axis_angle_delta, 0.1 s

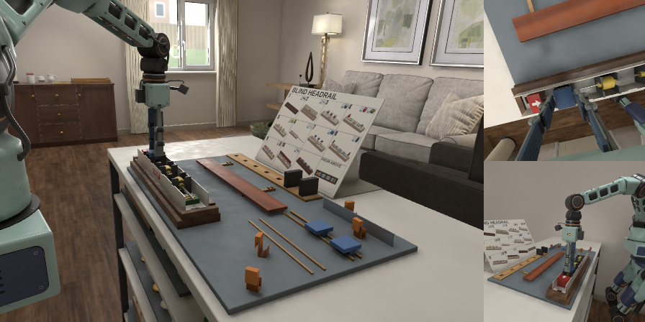R 476 448 108, -2 1 -100, -17 -98 0, 47. Base. Camera 41 -501 371, 60 75 -28, 79 -62 2

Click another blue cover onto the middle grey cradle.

position: 0.0 -0.1 0.6; rotation: 0.06 0.97 0.22 0.1; gripper: 5.4
base: 0.0 0.0 0.0
